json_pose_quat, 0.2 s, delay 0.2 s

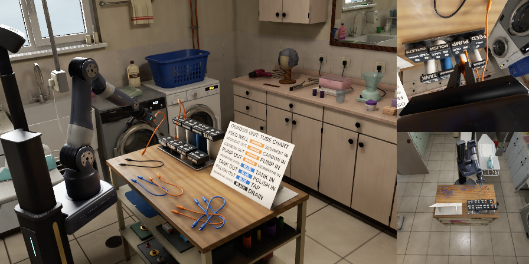R 577 -2 240, 68 -2 -73, 13 99 9, 13. Base. Camera -859 -1200 935, 78 50 -37, 51 -86 -6
{"arm": {"position": [0.577, -0.002, 0.240], "rotation": [0.364, 0.078, 0.928, 0.020], "gripper": 0.013}, "base": [0.000, 0.000, 0.000]}

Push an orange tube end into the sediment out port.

{"arm": {"position": [0.684, -0.053, 0.238], "rotation": [0.378, 0.052, 0.924, 0.005], "gripper": 0.000}}
